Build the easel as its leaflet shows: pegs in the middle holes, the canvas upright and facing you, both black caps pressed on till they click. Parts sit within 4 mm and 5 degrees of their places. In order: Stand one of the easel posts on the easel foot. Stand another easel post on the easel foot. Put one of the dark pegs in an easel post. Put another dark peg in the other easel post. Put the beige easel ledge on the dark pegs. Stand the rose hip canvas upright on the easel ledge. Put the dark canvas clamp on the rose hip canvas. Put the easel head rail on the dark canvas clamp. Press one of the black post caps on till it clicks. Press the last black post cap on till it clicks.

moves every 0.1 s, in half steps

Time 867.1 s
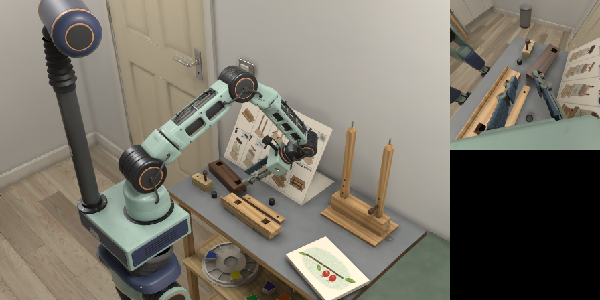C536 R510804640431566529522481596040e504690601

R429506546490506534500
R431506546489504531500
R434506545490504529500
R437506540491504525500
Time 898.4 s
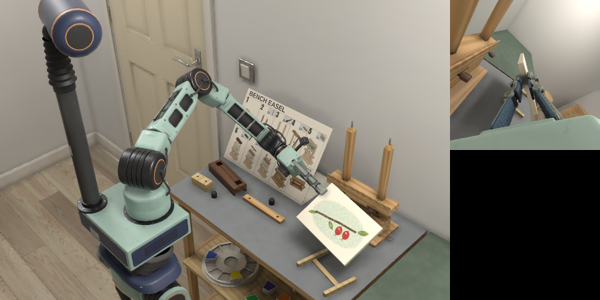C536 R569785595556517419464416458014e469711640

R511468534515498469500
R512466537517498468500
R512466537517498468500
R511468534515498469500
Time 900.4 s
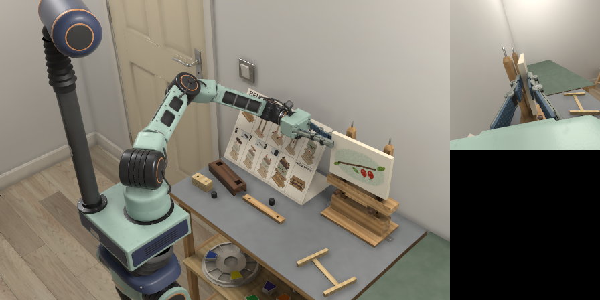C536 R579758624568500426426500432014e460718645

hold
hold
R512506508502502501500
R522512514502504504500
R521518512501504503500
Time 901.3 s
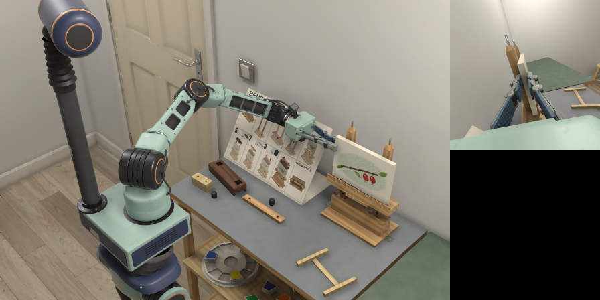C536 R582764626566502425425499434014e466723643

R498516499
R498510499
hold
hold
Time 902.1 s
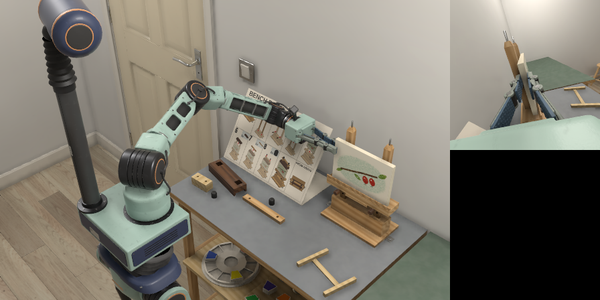C536 R582766626566502425425499434018e467725643

R500500500502500501540
R500500500500500500540
R500500500500500500540
R500500500500500500534
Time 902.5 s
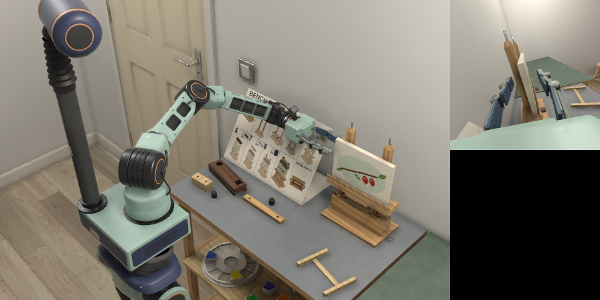C536 R582766626566502425425499434070e467724643

hold
hold
R498500503
R480500523
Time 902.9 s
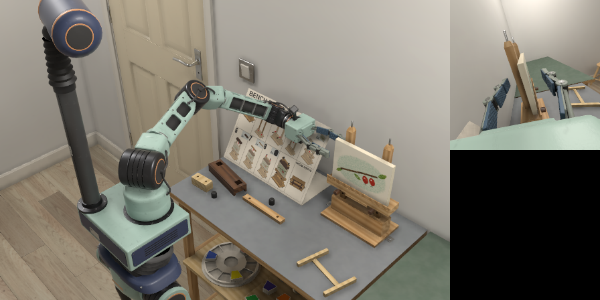C536 R582766627566502425425499434082e467724643

R461498544
R450498558
R447498558
R447498558
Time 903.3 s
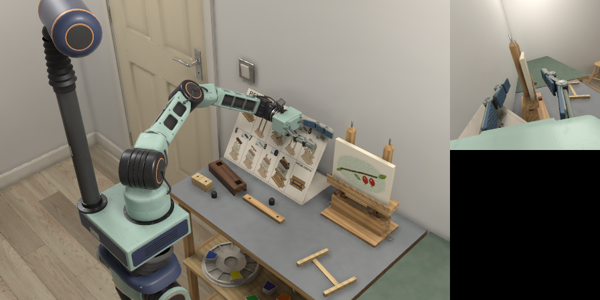C536 R571765639566502425425499434082e462725645

R447500558
R442506558503502502500
R436512556507502504500
R425526548514504512500
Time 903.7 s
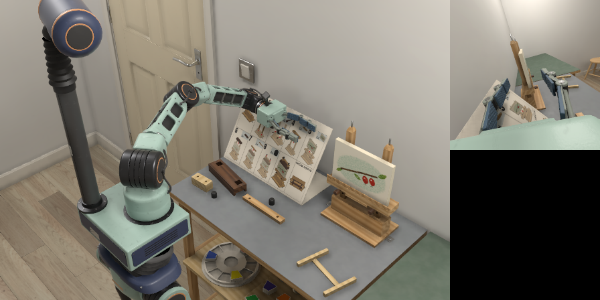C536 R559767651566506425425500434082e458727646

R417542539521506516500
R411546537525506517500e464480507
R414546536524506518500
R411548537526506519500
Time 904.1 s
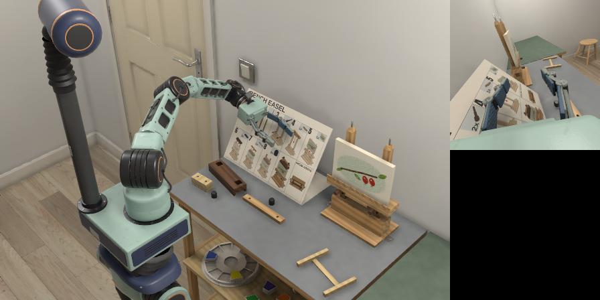C536 R538778661560529426422501437082e450722647

R411548537526506519500
R411550537526506519500
R414548536526506519500
R414546536526508519500
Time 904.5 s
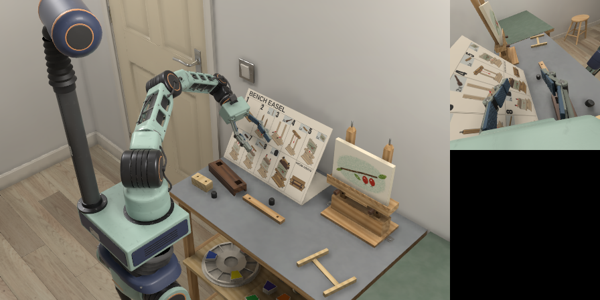C536 R518788669552551431419502441082e444716647

R410548539526508519500
R411548540526506519500
R410548539526506519500
R415544537524506518500e477480495
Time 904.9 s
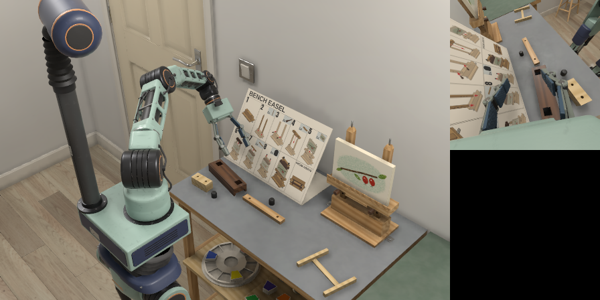C536 R498799677540570441417501445082e440712647

R417546534524506518500e476482496
R431542529521504516500
R446538520517504514500
R471532507512504508500
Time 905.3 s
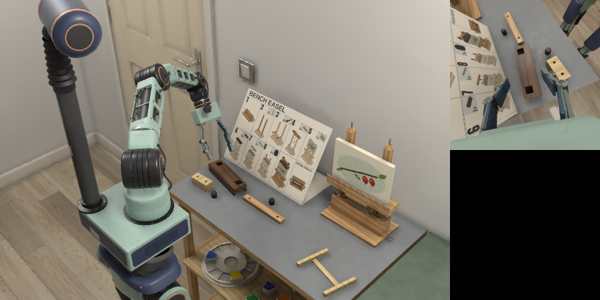C536 R485808683531581450415500448082e436709646

R492524494505502503500
R500516493
R503510495
hold
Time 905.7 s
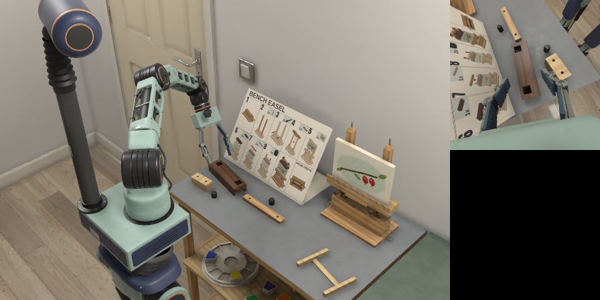C536 R484811682530582451415500448082e436708646

hold
hold
R508520488
R515540477
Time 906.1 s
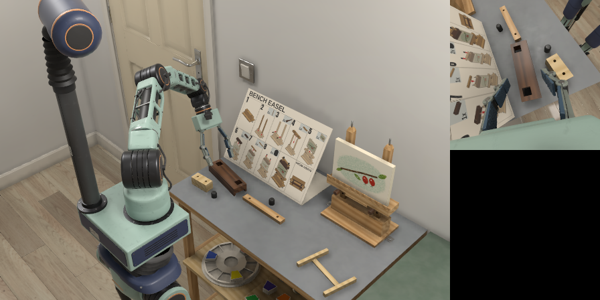C536 R486814680530582451415500448082e436709646

R517548471
R517546471
R515540477
R512532482
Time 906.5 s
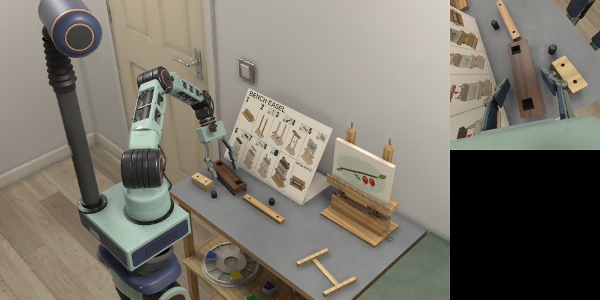C536 R489823674530582451415500448082e438712647

R507524486
R504514491
hold
hold
hold
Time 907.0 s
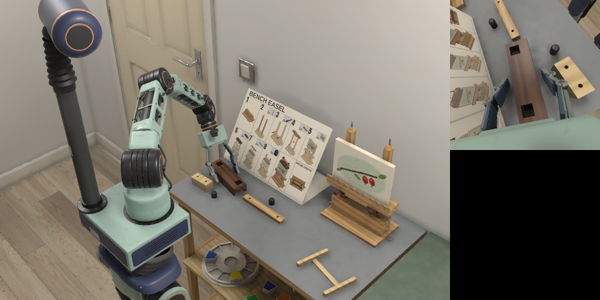C536 R490826672530582451415500448082e438713647

R502500501500500500460
R500500500500500500460
R500500500500500500460
R500500500502500501460
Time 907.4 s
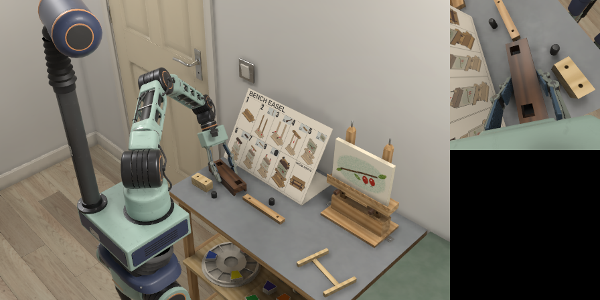C536 R490826672530582451415500448056e438713647

R500500500500500500460
R500500500500500500490
R500484500500500500490
R500458500500500500490
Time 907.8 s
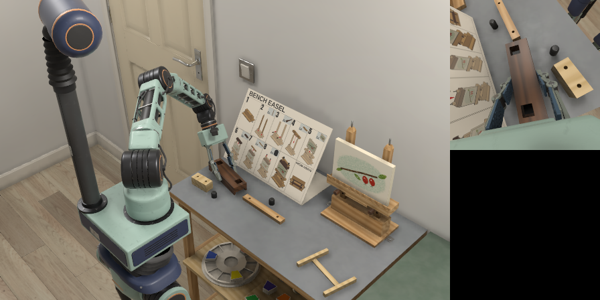C536 R490824672530582451415500448056e438712647

R505434496
R513422492
R529420481498498499500e499440480
R548424467497496501500e507442478
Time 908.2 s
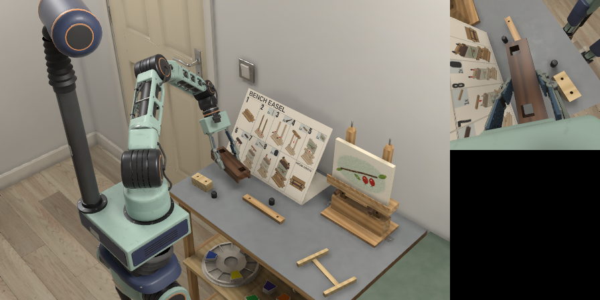C536 R493809670530582452415500447056e438699643

R561428459e517444475
R569428454498498499500
R570428453498496499500
R569430454
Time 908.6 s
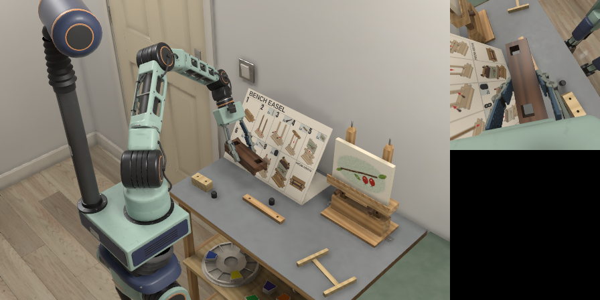C536 R509792659531582452417500444056e442686637

R568432456498498499500
R569432454498496499500
R568430452
R568432452500496500500
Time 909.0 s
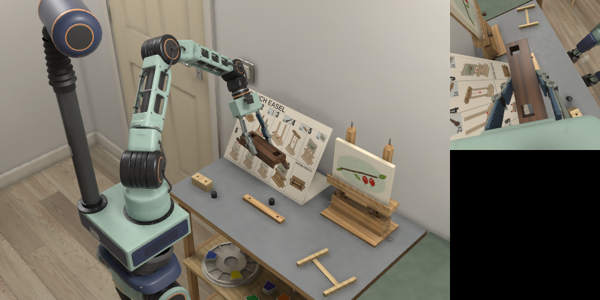C536 R524777649533582453418500443056e448676629

R571432451498496499500
R570436453498496499500e520474473
R571438454
R573440452498496499500
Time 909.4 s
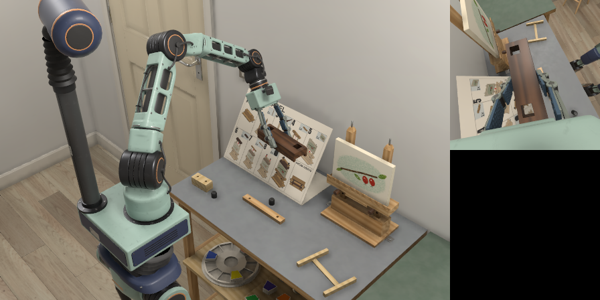C536 R540763638534582454420499440056e454669622

R575440449499496497500
R575442449501496498500
R576444447500496500500
R576446447498496499500
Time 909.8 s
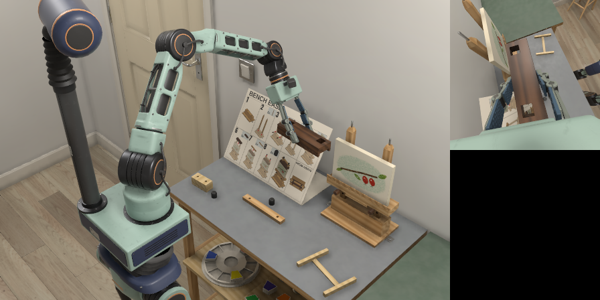C536 R557751626535582455422499438056e461665615

R579448446498496499500
R576450447501496498500e533498479
R577450445501496498500
R576452447498496499500
